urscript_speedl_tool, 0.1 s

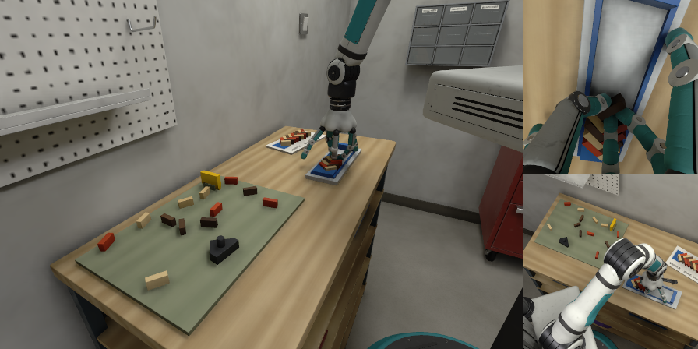R 222 351 824, 0 100 0, 29 0 -96, 11, tips 0 -13 147, 93 -30 143, 8 11 146, -8 10 147, -94 -31 143. Base. Camera 1207, -1 45 90, 100 3 0

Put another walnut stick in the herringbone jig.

speedl(in_tool([0.000, 0.000, 0.000, 0.00, 0.00, 0.00]), a=5)
rq_move(239)
set_thumb([0.000, -0.030, 0.010])
set_index([0.000, 0.000, 0.000])
set_middle([0.000, 0.011, 0.010])
set_ring([0.000, 0.021, 0.010])
set_little([0.000, 0.000, 0.000])
set_base([0.000, 0.000, 0.00])
